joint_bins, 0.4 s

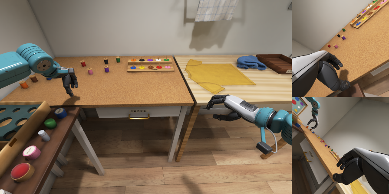R joints 107 82 -115 121 -21 -7 102, 544 -260 898, 49 33 -81, 67 46 59, 24, tips 15 27 124, 21 66 125, 4 66 125. L joints 102 49 -88 80 63 -64 46, 678 338 903, 0 1 -100, -98 -17 0, 49, tips 15 -14 124, 21 -79 125, 4 -79 126. Torso joints 198. Base. Head 0 40. Camera 199 0 1260, 77 0 -64, 0 -100 0

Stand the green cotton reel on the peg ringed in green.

128 128 128 128 128 127 128 64 128 128 128 128 128 128 128 128 128 128 128 128 128 128 128 128 132 128 128 128 128 128 128 128 128 128 128 168 124 126 128 128
